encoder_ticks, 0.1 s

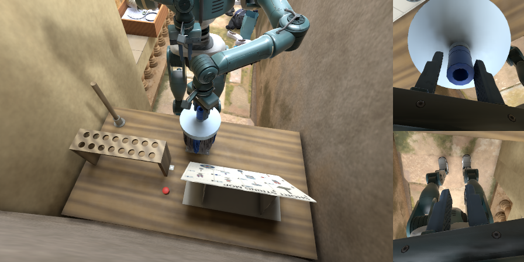R joints 120 26 -107 131 -69 71 -90, 277 -61 355, -1 0 -100, 14 -99 0, 20. L joints 89 10 -94 78 -90 86 -165, 491 -5 278, -1 0 -100, -79 -62 1, 43. Torso joints 509. Base. Camera 885 -40 841, -48 3 -87, 2 100 2
3417,2342,835,3541,1258,2855,1023,20,3058,2164,983,2930,1025,3027,176,43,509,0,0,2048

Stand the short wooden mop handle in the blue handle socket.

3417,2342,835,3540,1258,2855,1023,20,3061,2164,984,2931,1026,3029,175,43,509,0,0,2048
